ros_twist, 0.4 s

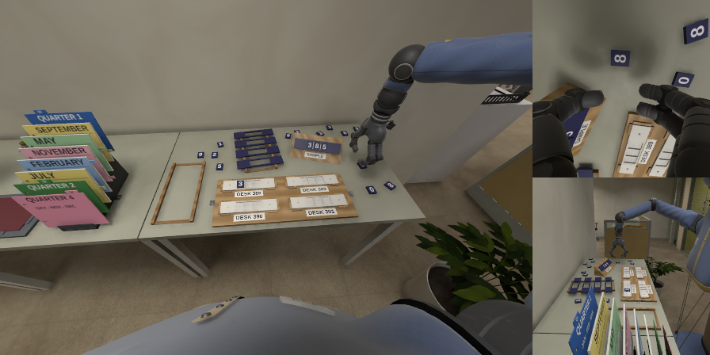R 704 -399 75, -1 1 -100, -98 -19 1, 48, tips 0 -36 159, 15 34 161, -15 35 161. Base. Head 1 50. Camera 133 -6 606, 64 1 -76, 1 -100 -1

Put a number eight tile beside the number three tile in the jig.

twist: {linear: {x: 0.024, y: -0.096, z: -0.100}, angular: {x: 0.00, y: -0.01, z: 0.03}}
gripper: {position: 0.048}
thumb: {thumb_x: 0.000, thumb_y: 0.000, thumb_z: 0.000}
index: {index_x: 0.000, index_y: 0.000, index_z: 0.000}
middle: {middle_x: 0.000, middle_y: 0.000, middle_z: 0.000}
cmd_vel: {linear: {x: 0.000, y: 0.000}, angular: {z: 0.000}}
head: {pan: 0.00, tilt: 0.00}
